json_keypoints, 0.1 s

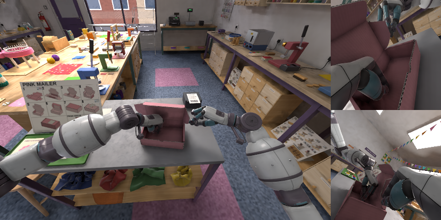R 634 -140 129, 27 69 -68, 26 62 74, 0, tips 20 46 154, 26 62 154, 9 54 93. L 651 50 22, 13 -6 -99, -61 78 -13, 0, tips 18 -54 151, 26 -64 155, 9 -56 79. Base. Head 0 42. Camera 191 0 605, 75 0 -67, 0 -100 0
{"right": {"points": [601.6, -222.2, 210.5, 631.4, -146.1, 122.1, 636.6, -133.6, 136.8], "thumb": [20.0, 46.4, 154.0], "index": [25.6, 61.7, 154.2], "middle": [8.6, 54.1, 92.8]}, "left": {"points": [635.1, 57.3, 141.1, 644.8, 57.3, 21.1, 657.0, 41.7, 23.8], "thumb": [17.9, -53.6, 151.0], "index": [25.9, -64.0, 154.8], "middle": [8.6, -55.8, 78.7]}, "base": [0.0, 0.0, 0.000], "head": [0.000, 0.733]}

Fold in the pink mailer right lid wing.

{"right": {"points": [591.3, -202.4, 206.8, 628.3, -128.9, 118.9, 634.9, -116.8, 134.2], "thumb": [21.2, 51.2, 152.8], "index": [25.3, 64.0, 154.6], "middle": [8.6, 54.1, 92.1]}, "left": {"points": [639.4, 57.4, 116.5, 648.2, 57.7, -3.6, 660.5, 42.1, -1.1], "thumb": [25.6, -81.5, 137.9], "index": [30.9, -32.2, 138.7], "middle": [8.6, -55.9, 78.6]}, "base": [0.0, 0.1, 0.000]}
